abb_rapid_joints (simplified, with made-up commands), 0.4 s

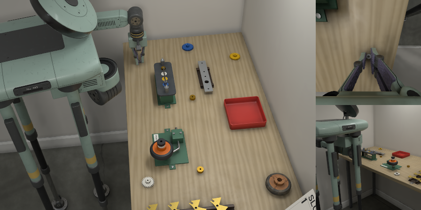R joints -119 103 74 130 70 93 88, 441 270 19, 0 0 -100, -98 20 0, 12. Torso joints 545. Base. Camera 122 -1267 1337, 17 67 -72, 96 -29 -4
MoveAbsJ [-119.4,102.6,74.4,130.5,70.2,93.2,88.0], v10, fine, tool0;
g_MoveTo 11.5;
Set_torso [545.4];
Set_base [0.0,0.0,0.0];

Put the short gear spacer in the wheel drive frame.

MoveAbsJ [-119.1,104.6,70.1,128.8,66.1,95.5,88.0], v80, fine, tool0;
g_MoveTo 0.0;
Set_base [0.0,0.1,0.0];
